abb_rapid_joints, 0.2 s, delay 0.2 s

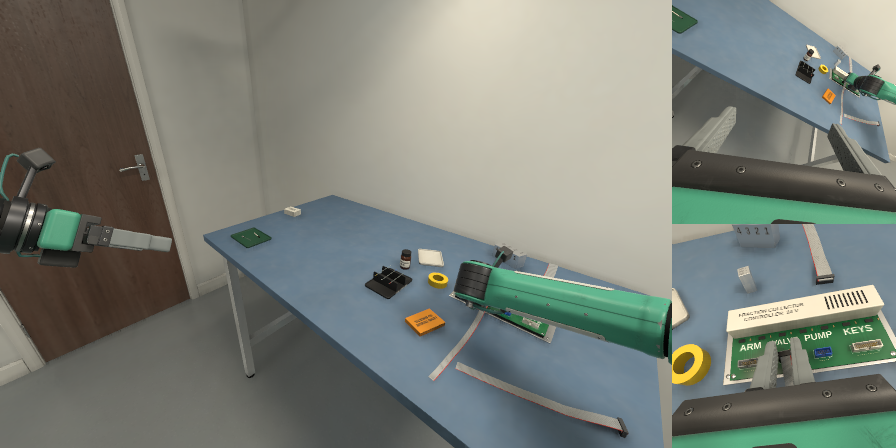R joints 96 17 -110 77 -135 73 98, 819 -122 44, 73 -31 -61, -39 -92 0, 16. L joints -7 64 65 130 -80 90 24, 390 464 295, 79 -35 -51, -23 -93 30, 110. Torso joints 541. Base. Camera 139 37 507, 85 34 -41, 37 -93 0
T_ROB_R: MoveAbsJ [95.7,17.0,-109.9,76.9,-135.3,72.7,97.8], vmax, fine, tool0;
T_ROB_R: g_MoveTo 16.2;
T_ROB_L: MoveAbsJ [-7.3,63.7,65.3,130.1,-79.5,90.0,24.0], vmax, fine, tool0;
T_ROB_L: g_MoveTo 110.0;
Set_torso [541.2];
Set_base [0.0,0.0,0.0];

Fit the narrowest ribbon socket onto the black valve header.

T_ROB_R: MoveAbsJ [93.8,16.7,-109.8,75.6,-136.3,71.9,97.9], vmax, fine, tool0;
T_ROB_R: g_MoveTo 0.0;
T_ROB_L: MoveAbsJ [-7.5,63.7,64.9,130.1,-79.8,89.7,23.9], vmax, fine, tool0;
Set_torso [543.3];
